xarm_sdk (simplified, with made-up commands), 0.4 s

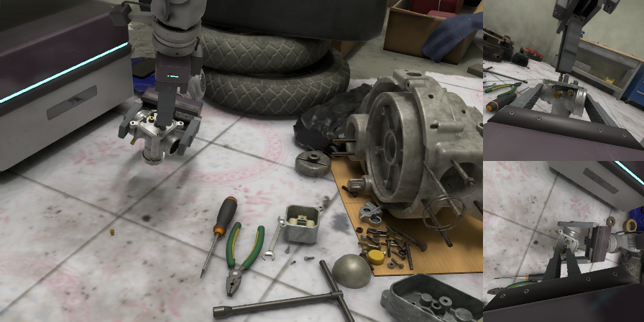R 488 -58 171, -28 16 -95, -55 78 29, 14. L 462 -60 117, 35 -93 5, -92 -34 21, 94. Camera 986 -717 598, -40 75 -53, 87 49 3
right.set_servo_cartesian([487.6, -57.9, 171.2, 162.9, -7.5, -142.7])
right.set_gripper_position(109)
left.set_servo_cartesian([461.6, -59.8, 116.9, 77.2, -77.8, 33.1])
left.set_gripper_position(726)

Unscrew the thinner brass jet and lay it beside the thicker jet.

right.set_servo_cartesian([487.4, -57.4, 169.6, 163.1, -7.6, -143.6])
left.set_servo_cartesian([462.0, -59.7, 117.7, 76.9, -77.8, 33.4])
left.set_gripper_position(649)
